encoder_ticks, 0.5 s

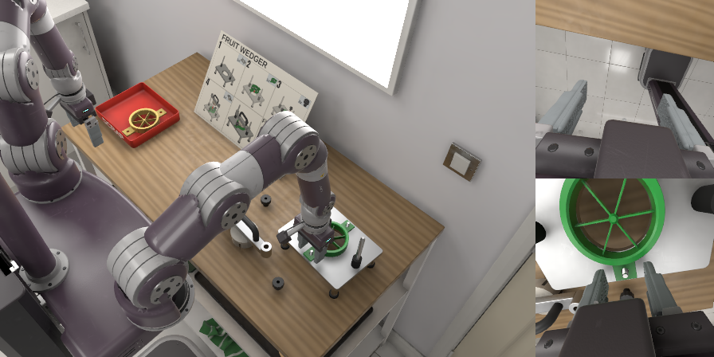R joints 4 66 5 95 -1 14 0, 470 -219 1001, 1 0 -100, -7 -100 0, 48. L joints 50 8 40 116 0 15 -49, 239 398 1155, 0 1 -100, 0 -100 -1, 94. Torso joints 970. Base. Camera -87 -612 2129, 44 44 -78, 71 -70 0
2095,2797,2100,3132,2041,2204,2053,48,2613,2143,2503,3367,2044,2220,1486,94,970,0,0,2048

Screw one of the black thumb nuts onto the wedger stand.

2087,2692,2144,3257,2035,2141,1653,48,2613,2144,2503,3366,2044,2221,1486,94,970,0,0,2048
